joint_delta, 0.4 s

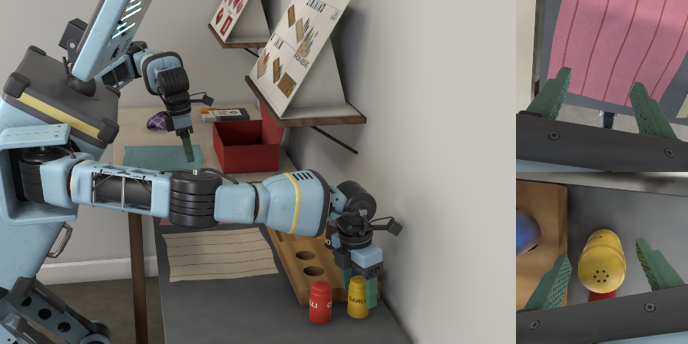R joints 123 38 -102 46 101 -75 -12, 688 -413 52, 13 5 -99, 32 -95 -1, 72. L joints 142 59 -99 137 -86 87 -103, 392 231 147, 18 1 -98, 0 -100 -1, 66. Torso joints 353. Base. Camera 259 -1633 798, 16 92 -35, 99 -17 1

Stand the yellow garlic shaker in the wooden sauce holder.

R493495502490499505496500 B500500500
